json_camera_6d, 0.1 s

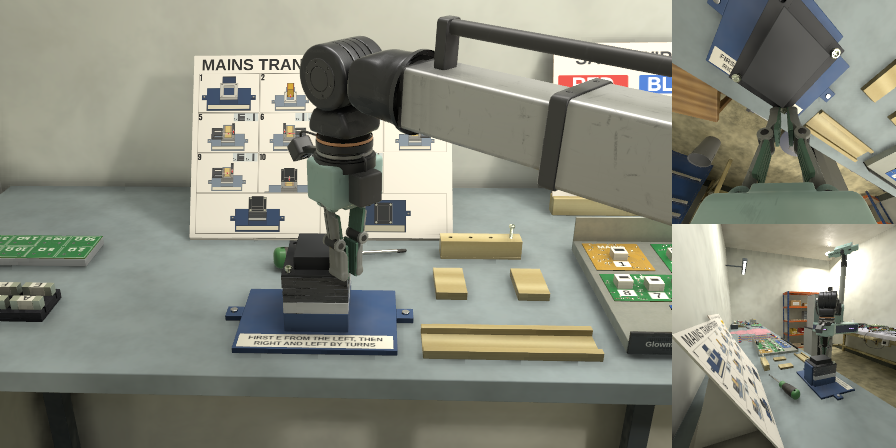R 12 47 868, 2 91 42, 79 -27 55, 8. Base. Camera 505, -2 -91 -41
{"arm": {"position": [0.012, 0.047, 0.868], "rotation": [-0.607, -0.322, 0.726, 0.794, -0.266, 0.546], "gripper": 0.008}, "base": [0.000, 0.000, 0.000]}

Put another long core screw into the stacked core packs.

{"arm": {"position": [0.006, 0.049, 0.867], "rotation": [0.019, -0.414, 0.910, 1.000, -0.008, -0.025], "gripper": 0.000}, "base": [0.000, 0.000, 0.000]}
